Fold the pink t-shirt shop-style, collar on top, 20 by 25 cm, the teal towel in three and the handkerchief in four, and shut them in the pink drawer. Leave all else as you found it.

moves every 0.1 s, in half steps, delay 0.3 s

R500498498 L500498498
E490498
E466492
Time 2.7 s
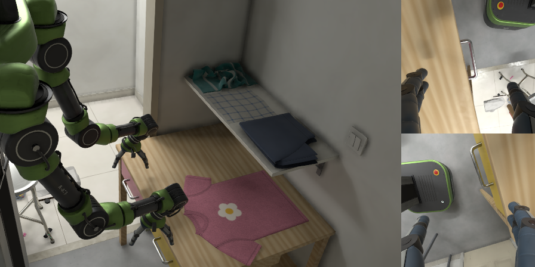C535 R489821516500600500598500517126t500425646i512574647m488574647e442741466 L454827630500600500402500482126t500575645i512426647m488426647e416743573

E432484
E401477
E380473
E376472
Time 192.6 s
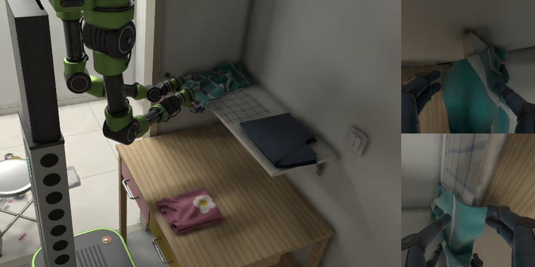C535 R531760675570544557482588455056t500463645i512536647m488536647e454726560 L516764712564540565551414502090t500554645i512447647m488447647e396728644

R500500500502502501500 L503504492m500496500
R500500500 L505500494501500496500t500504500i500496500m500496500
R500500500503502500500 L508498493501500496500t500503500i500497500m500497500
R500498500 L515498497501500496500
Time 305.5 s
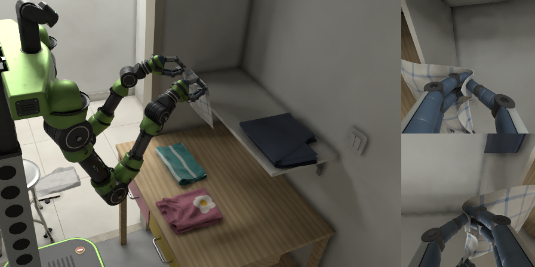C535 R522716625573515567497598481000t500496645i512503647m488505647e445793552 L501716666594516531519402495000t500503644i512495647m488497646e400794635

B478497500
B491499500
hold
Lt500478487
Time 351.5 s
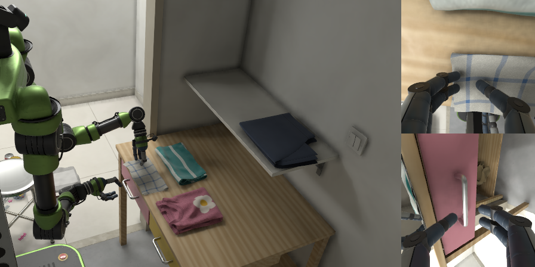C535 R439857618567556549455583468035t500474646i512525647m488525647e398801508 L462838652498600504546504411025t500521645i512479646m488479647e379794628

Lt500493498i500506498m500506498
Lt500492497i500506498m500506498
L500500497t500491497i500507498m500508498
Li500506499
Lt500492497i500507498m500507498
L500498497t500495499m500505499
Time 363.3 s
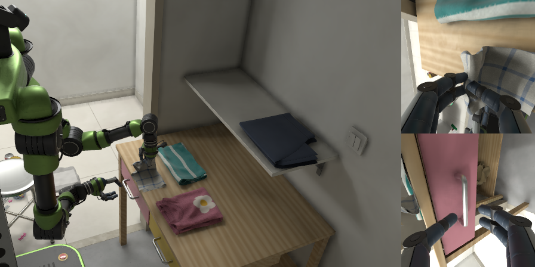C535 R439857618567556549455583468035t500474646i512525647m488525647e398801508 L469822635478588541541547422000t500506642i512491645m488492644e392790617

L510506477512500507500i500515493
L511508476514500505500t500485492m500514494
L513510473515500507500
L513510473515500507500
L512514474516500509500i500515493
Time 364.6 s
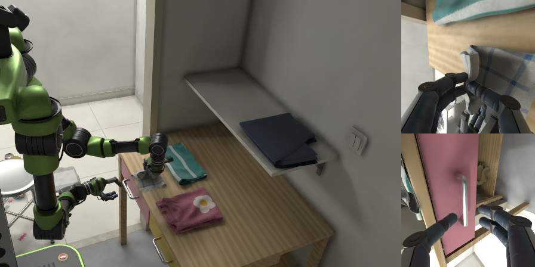C535 R439857618567556549455583468035t500474646i512525647m488525647e398801508 L475828625468574560534568435000t500506642i512492645m488493645e401784608

L502520491508500503500
hold
L500504497
hold
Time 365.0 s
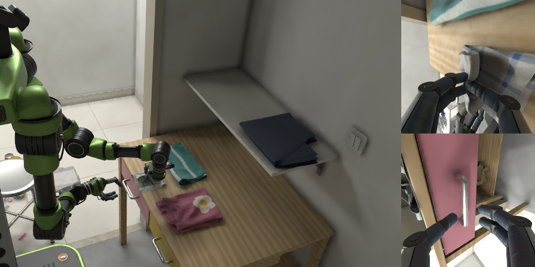C535 R439857618567556549455583468035t500474646i512525647m488525647e398801508 L476833622466569564531573439000t500506642i512492645m488493645e403782606

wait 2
Lt500490495i500510495m500509496
Lt500501501i500501499m500501500
Lt500508503i500495501m500494501
Lt500509504i500494502m500493502
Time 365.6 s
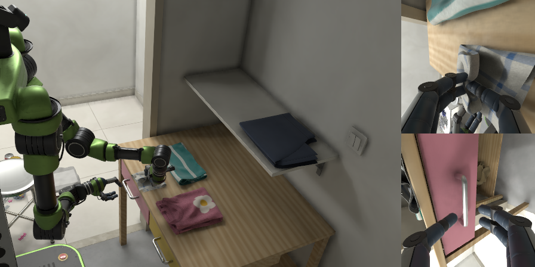C535 R439857618567556549455583468035t500474646i512525647m488525647e398801508 L476834622466567566531574440000t500506642i512492645m488493645e404782605

Lt500509503m500493502
Lm500496501
L500496497t500502500i500498500
L500492497t500503500i500497500m500497500
L498488499
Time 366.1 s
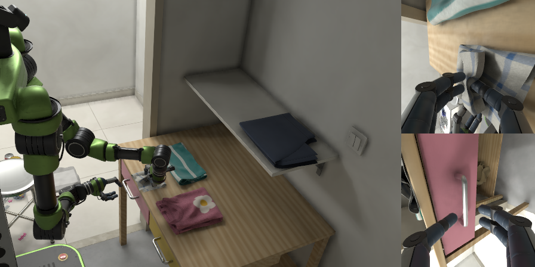C535 R439857618567556549455583468035t500474646i512525647m488525647e398801508 L476834622466567566531574440011t500514645i512486647m488487646e404782605

L499488502t500503500i500496500m500497500
L498490503t500503500i500496500m500496500
L498492503t500503500
L496492502t500504500i500495500m500495500
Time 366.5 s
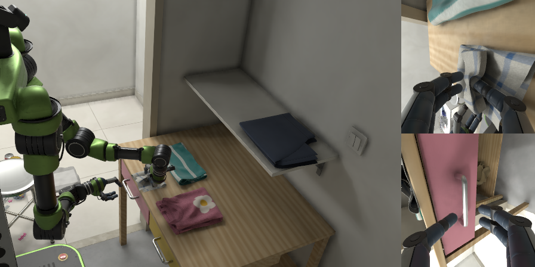C535 R439857618567556549455583468035t500474646i512525647m488525647e398801508 L477833621466567566531574440017t500518646i512484647m488484647e404781605

L496492502i500497500m500497500
L496492502t500505500i500495500m500495500
L498492503t500503500i500497500m500497500
L498494503t500506500i500494500m500494500
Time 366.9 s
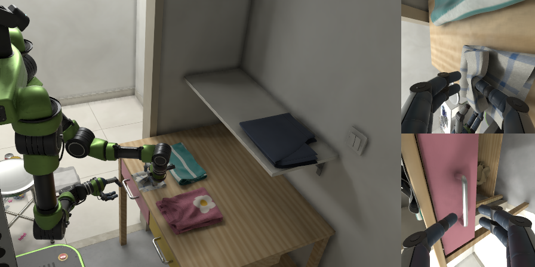C535 R439857618567556549455583468035t500474646i512525647m488525647e398801508 L476832622466567566531574440025t500522646i512480647m488480647e404782605

L498494503t500503500i500497500m500497500
L496494502t500506500i500494500m500494500
L496492502t500503500i500497500m500497500
L496492502t500505500i500495500m500495500
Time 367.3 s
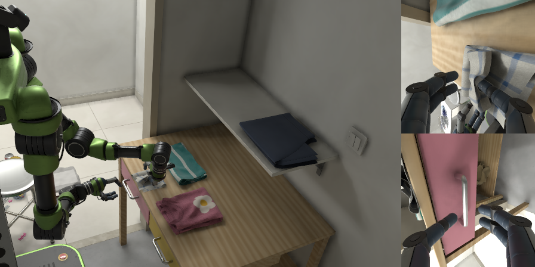C535 R439857618567556549455583468035t500474646i512525647m488525647e398801508 L476831622466567566531574440035t500527646i512475647m488475647e404782606

L498492503
L498494503
L498494503
L496494502
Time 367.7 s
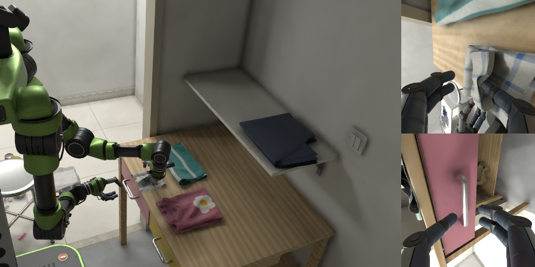C535 R439857618567556549455583468035t500474646i512525647m488525647e398801508 L476830623466567566531574440045t500532646i512470647m488470647e404782606

L496494502
hold
L497496500
hold
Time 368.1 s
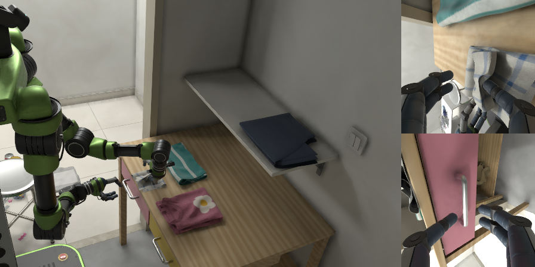C535 R439857618567556549455583468035t500474646i512525647m488525647e398801508 L476829623466567566531574440049t500534646i512467647m488468647e403782606

L498498499
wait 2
L498498499495500496500t500501500i500499500m500499500
L498498499489500494500t500503500i500497500m500497500
L498498499486500492500
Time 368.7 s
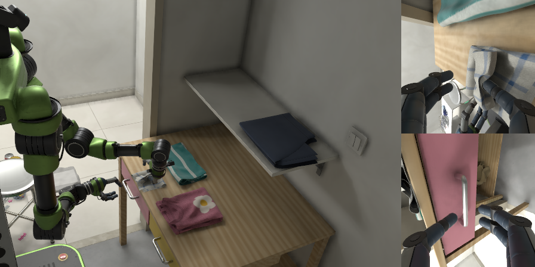C535 R439857618567556549455583468035t500474646i512525647m488525647e398801508 L476828623466567566531574440049t500534646i512467647m488468647e403782606

L498500499482500491500t500503500i500497500m500496500
L500500500480500490500
L500498500480500490500t500503500i500497500m500497500
L498498499479500489500
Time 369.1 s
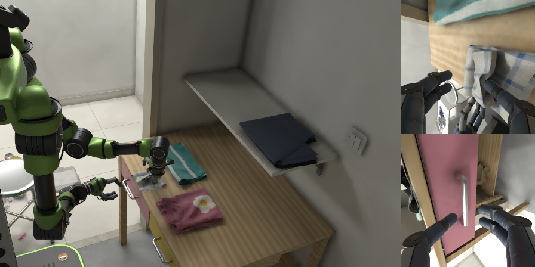C535 R439857618567556549455583468035t500474646i512525647m488525647e398801508 L476828623468572561534569436054t500536646i512465647m488465647e402783607

L498498499477500487500t500503500i500497500m500497500
L498498499471500485500m500498500
L499496502468500483500t500502500i500497500m500497500
L499496502463500482500
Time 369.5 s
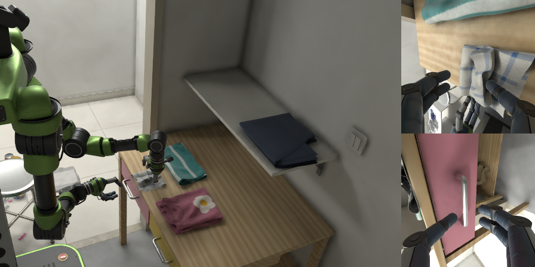C535 R439857618567556549455583468035t500474646i512525647m488525647e398801508 L476828623474582551538557427060t500539646i512463647m488462647e399785610

L498496503463500482500t500502500i500497500m500498500
L496496502462500481500
L496496502463500479500t500502500m500498500
L495498504462500481500
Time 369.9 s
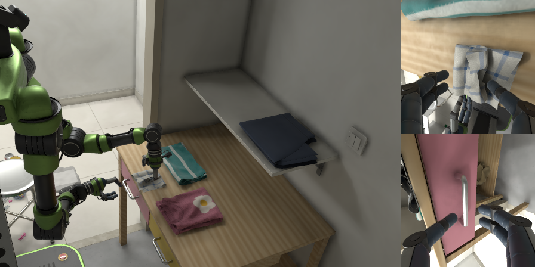C535 R439857618567556549455583468035t500474646i512525647m488525647e398801508 L476828622483593533543537417064t500541646i512460647m488460647e395788614

L495498506462500481500t500502500i500498500m500498500
L494500508460500480500
L495500506460498480500
L495502506465498480500
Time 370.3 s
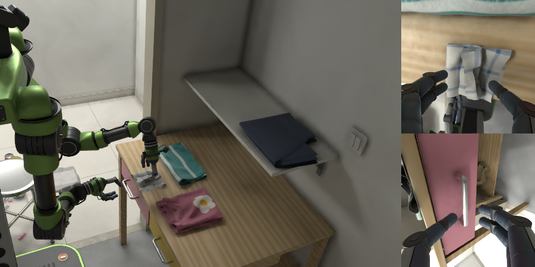C535 R439857618567556549455583468035t500474646i512525647m488525647e398801508 L476828622495599509546511412068t500543646i512458647m488458647e389791618

L496504505469500484500
L496510502477500487500
L500514500480500490500
L500516497486500492500
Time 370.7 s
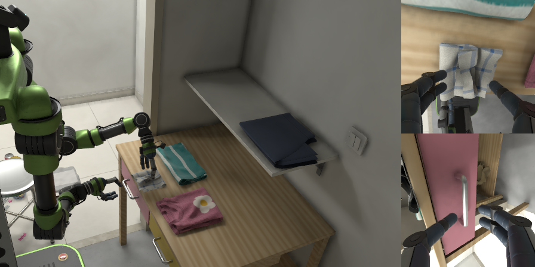C535 R439857618567556549455583468035t500474646i512525647m488525647e398801508 L476828623507599486546484413070t500544646i512457647m488457647e383793622

L501516496488500493500
L500510493489500494500
L502506491491500496500
L504502488
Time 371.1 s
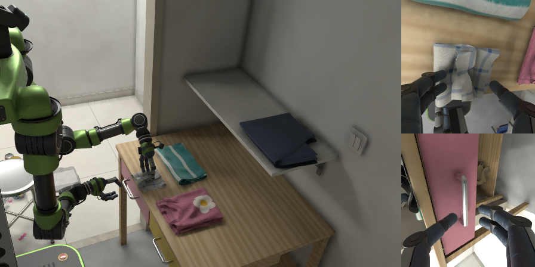C535 R439857618567556549455583468035t500474646i512525647m488525647e398801508 L476831623513596474544471415070t500544646i512457647m488457647e380794623

L505502486
L508500483
L508500483
L506500482
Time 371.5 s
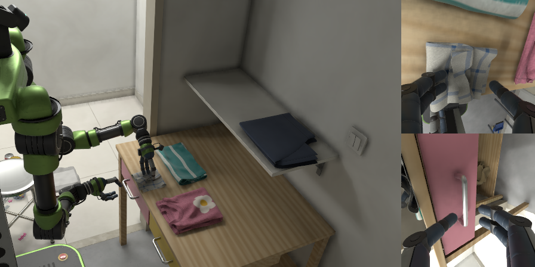C535 R439857618567556549455583468035t500474646i512525647m488525647e398801508 L477832621516594469543466417070t500544646i512457647m488457647e379795624

L506500482
hold
hold
hold
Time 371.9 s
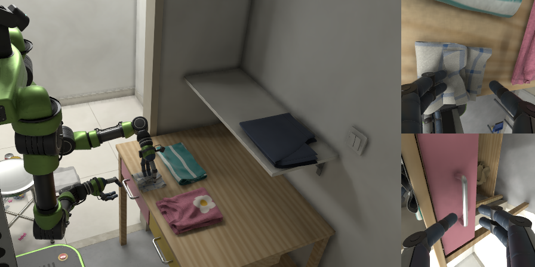C535 R439857618567556549455583468035t500474646i512525647m488525647e398801508 L478833618516594470543466417070t500544646i512457647m488457647e380795623

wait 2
L501498496
L503498490
L505498486498500499500
L505498486
L507498485
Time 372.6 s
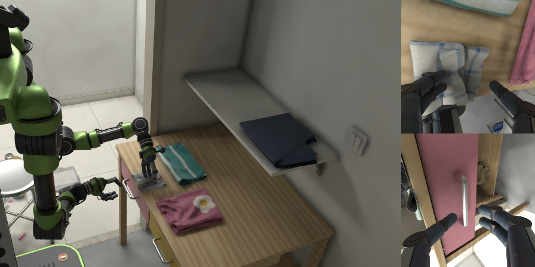C535 R439857618567556549455583468035t500474646i512525647m488525647e398801508 L479833617516594470543466417070t500544646i512457647m488457647e380794622

L508498483498500499500
L506498482
L506496482498500499500
L506496482498500499500
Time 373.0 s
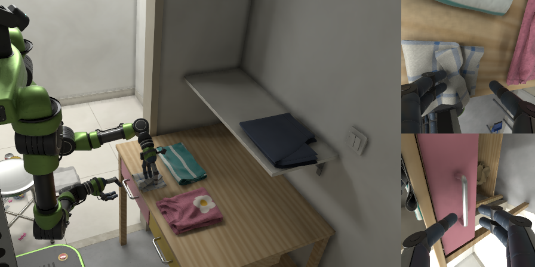C535 R439857618567556549455583468035t500474646i512525647m488525647e398801508 L480832615516594469543465417070t500544646i512457647m488457647e381794622

L508496483
L508498483498500499500
L507498485
L505498486498500499500
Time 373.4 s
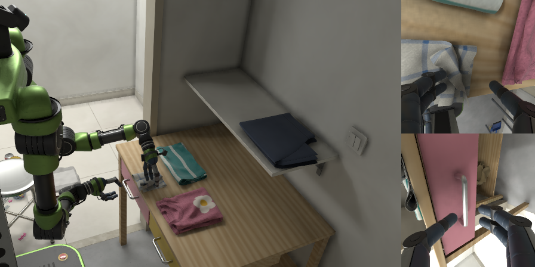C535 R439857618567556549455583468035t500474646i512525647m488525647e398801508 L482832612517593468543464417070t500544646i512457647m488457647e382794621

L504498488
hold
hold
hold
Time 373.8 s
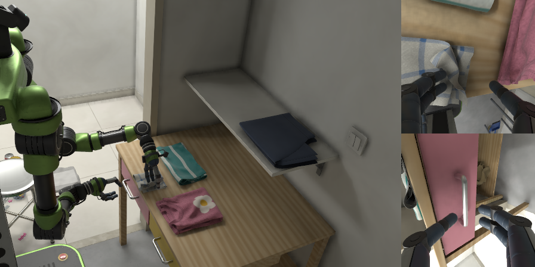C535 R439857618567556549455583468035t500474646i512525647m488525647e398801508 L483832609517593467543463418070t500544646i512457647m488457647e383794621

L501496496498500499500
L503496492
L504496488498500499500
L504494488498500499500
L505494486
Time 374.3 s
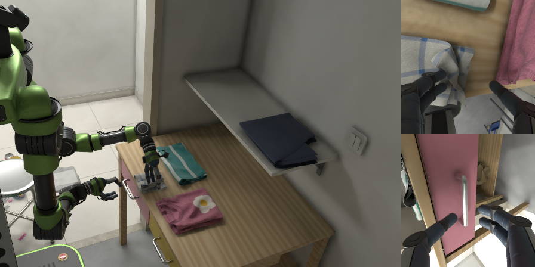C535 R439857618567556549455583468035t500474646i512525647m488525647e398801508 L484832608517593467543462418070t500544646i512457647m488457647e383794620

L505494486497500498500
L507496485
L505494486497500498500
L505494486497500498500
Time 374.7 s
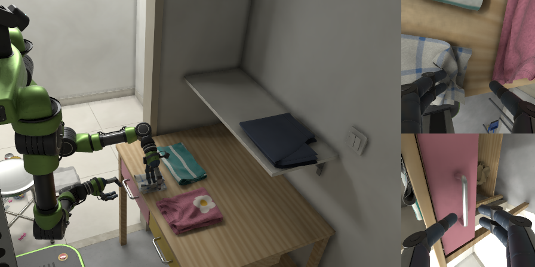C535 R439857618567556549455583468035t500474646i512525647m488525647e398801508 L485831606518592466543461418070t500544646i512457647m488457647e383794620

L505496486
L505496486497500498500
L504496488
L502498491
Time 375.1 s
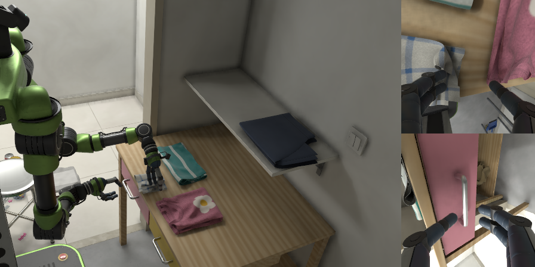C535 R439857618567556549455583468035t500474646i512525647m488525647e398801508 L486830603519591464542459419070t500544646i512457647m488457647e384793620

hold
hold
hold
L498490499
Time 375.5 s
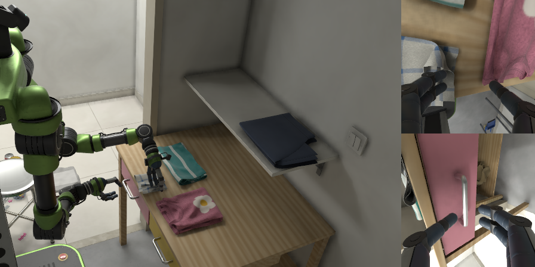C535 R439857618567556549455583468035t500474646i512525647m488525647e398801508 L487830601520591463542458420070t500544646i512457647m488457647e384793619

L500484497
L500478497
L500476497
L498478499
L498480499
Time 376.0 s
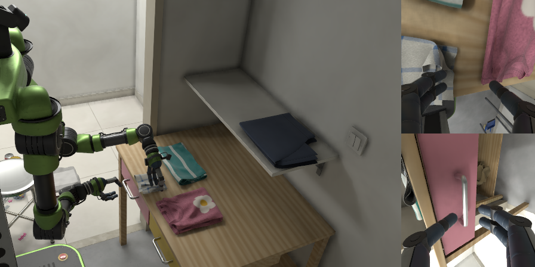C535 R439857618567556549455583468035t500474646i512525647m488525647e398801508 L487829601520591463542458420070t500544646i512457647m488457647e384793619

L498486503502500501500
L495490506503500502500
L492492514505500504500
L487494520505500504500
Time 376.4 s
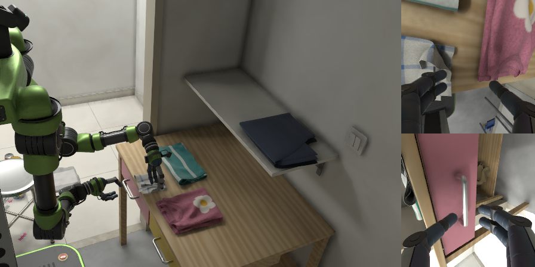C535 R439857618567556549455583468035t500474646i512525647m488525647e398801508 L487825601520591463542458420070t500544646i512457647m488457647e385793619

L484494528506500502500
L480496533506500502500
L478498539505500504500
L477500540505500504500
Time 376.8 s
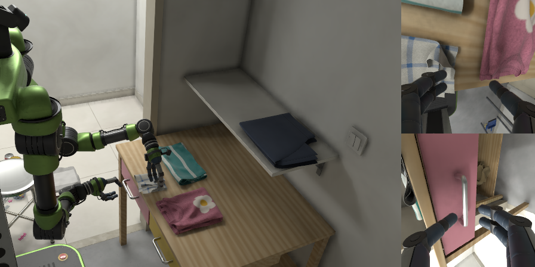C535 R439857618567556549455583468035t500474646i512525647m488525647e398801508 L486824603518592465543460419070t500544646i512457647m488457647e385793620

L478498539
L482498534504500501500
L487498523
hold
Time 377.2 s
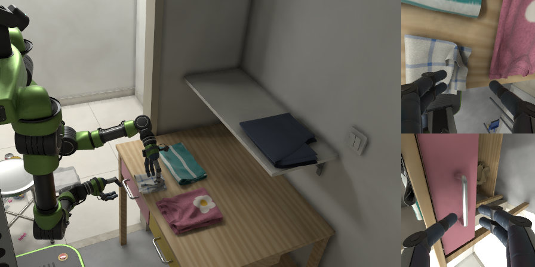C535 R439857618567556549455583468035t500474646i512525647m488525647e398801508 L483824610517593468543464417070t500544646i512457647m488457647e383793621

hold
hold
L496500502500492503500
L492502507504484505500t500496500i500503500m500503500
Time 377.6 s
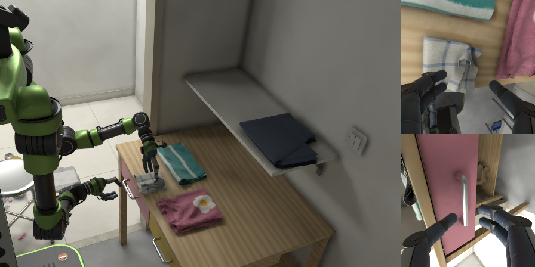C535 R439857618567556549455583468035t500474646i512525647m488525647e398801508 L480823615516594469543465417070t500544646i512457647m488457647e382794622

L488502509504478505500t500497500
L488504509505474506500t500495499i500504499m500504499
L488504509504472508500t500487498i500510499m500510499
L490504510504470508500t500499500i500501500m500501500
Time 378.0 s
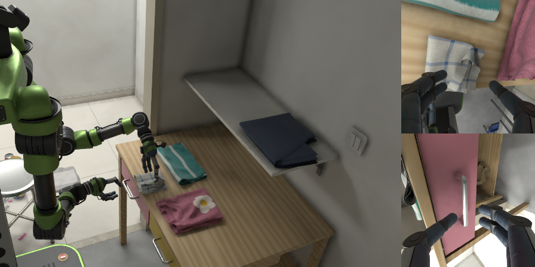C535 R439857618567556549455583468035t500474646i512525647m488525647e398801508 L480824616516594471549467419067t500543646i512458647m488458647e381794622

L490506510505470506500t500495500i500505500m500505500
L490506510505468506500t500501500i500501500m500500501
L490506507507466508500t500499500i500502500m500502500
L490506507506466509500t500499500i500502500m500502500
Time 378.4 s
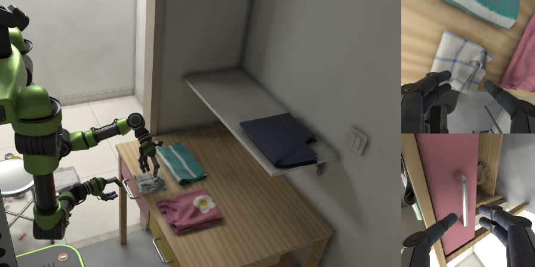C535 R439857618567556549455583468035t500474646i512525647m488525647e398801508 L478825618516596477564472429055t500536645i512464647m488464646e377796620

L490508507506464509500t500497500i500502500
L491510508506464509500t500498500i500503500m500503500
L492510507506462509500t500497500i500503500m500503500
L495508506506462509500t500499500
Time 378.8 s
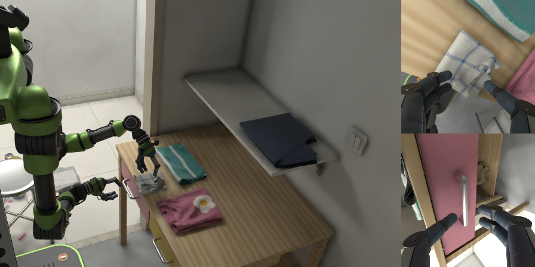C535 R439857618567556549455583468035t500474646i512525647m488525647e398801508 L476826620515597483579478443051t500534645i512466646m488466647e373797618

L495510506507460510500t500497500i500502500m500502500
L496510505508460509500t500500501i500501500m500501500
L498512506507464508500t500501500
L499512504505468506500
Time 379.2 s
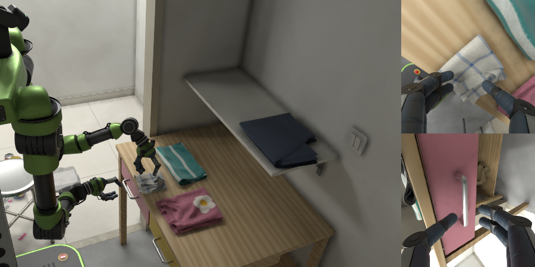C535 R439857618567556549455583468035t500474646i512525647m488525647e398801509 L475828621512599490592485463046t500532645i512469647m488469647e371798617

L502516501505476506500
L504518495505482504500
L504520491504488501500
L506520489504490501500
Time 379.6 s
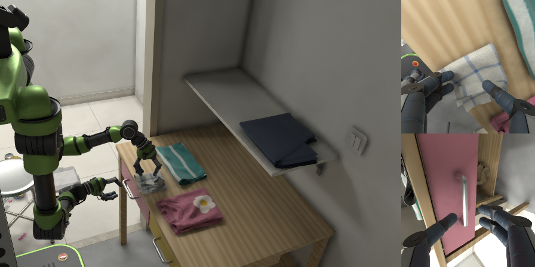C535 R439857618567556549455583468035t500474646i512525647m488525647e398801509 L475831623509600496598491484046t500532645i512469647m488469647e370798615

L505514486
L508508483
L507504480503502500500
L509502479501504498500
